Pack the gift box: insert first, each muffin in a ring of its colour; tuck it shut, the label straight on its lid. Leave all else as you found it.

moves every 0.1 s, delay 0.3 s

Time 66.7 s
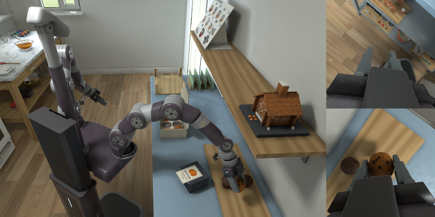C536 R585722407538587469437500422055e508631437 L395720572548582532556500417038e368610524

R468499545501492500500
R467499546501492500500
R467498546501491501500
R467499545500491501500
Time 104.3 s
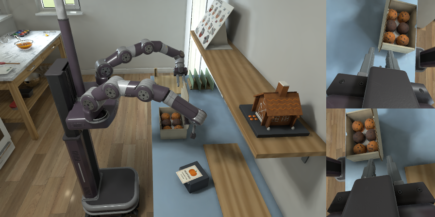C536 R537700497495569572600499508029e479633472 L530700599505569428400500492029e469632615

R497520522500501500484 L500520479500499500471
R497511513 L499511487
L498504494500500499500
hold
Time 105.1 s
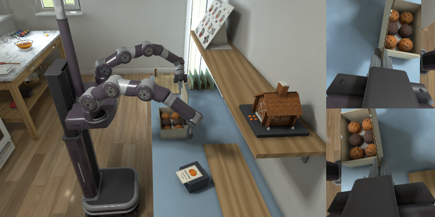C536 R536709506497569572600498506006e480635476 L531709589506569428400501492006e471635611

R489508508499518501500 L491504493500483500500
R490508508499518501500 L492504493500483500500
R491508508500518501500 L492504492500483500500
R491507508500518501500 L492504492500483501500
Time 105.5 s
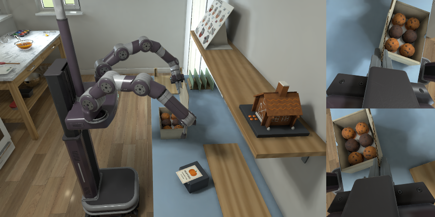C536 R533709507513569572599498485006e475628476 L528709589522569431404502471006e467627610

R491507508500518501500 L492504492500482501500
R492507508500518500500 L492504492500482500500
R492507508500518500500 L492504492499483500500
R492507508500517499500 L492504492499484499500
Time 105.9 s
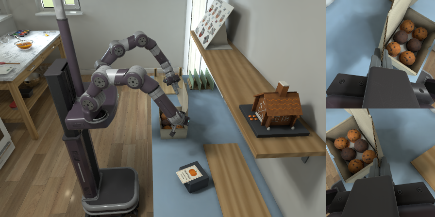C536 R530709508532568566591497459006e468620478 L525710587541568439416504447006e461618608

R492507508500517498500 L493504492499484498500
R493506508501518498500e480502515 L493504492499484498500e497498492
R493506508501518498500 L493504491498484498500
R494506508501518498500 L494504491498483498500
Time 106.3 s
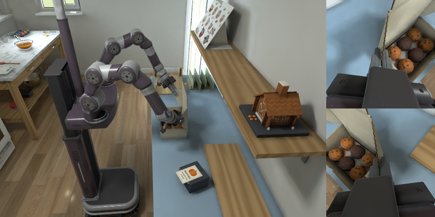C536 R526710510551565556577495436006e460616482 L522710585559565452433505426006e456613603

R494506507502518498500 L494504491498483498500
R494506507502517497500 L495504491498484497500
R495506507502517497500 L496504491498484497500
R495506508503518498500e492505518 L496503490497483497500
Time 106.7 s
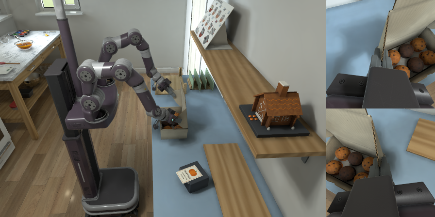C536 R523711513567562541556494417006e451616489 L519711582572561468455506411006e454611597

R496505507503518498500e500503519 L497503490497483497500
R497505507503518497500e503503521 L498503491497484497500
R497505507503517497500 L498503491496484497500
R495507506504515494500 L497505492496485494500
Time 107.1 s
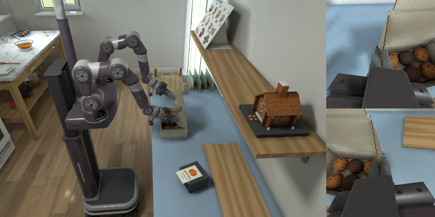C536 R520712516579556524532496405006e444618495 L517712579582556487481505402006e452612588

R494509504504513490500 L495507493496488490500
R493511502503510487500 L493509494497492487500
R492512501502507485500 L493510496499494484500
R492513500502503484500 L492511498500497483500
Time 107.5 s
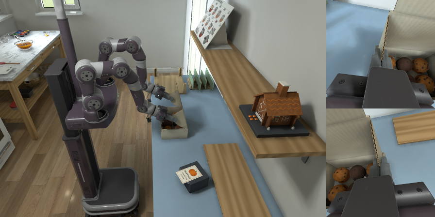C536 R518714518587548508509500400006e445621504 L515714577587549504504501400006e453616577

R492513500501501482500 L492512498500500482500
R492514500501500482500 L492513499501500482500
R492513499501500483500e526544521 L492512499501500483500
R494508499500500489500 L495508499501500490500
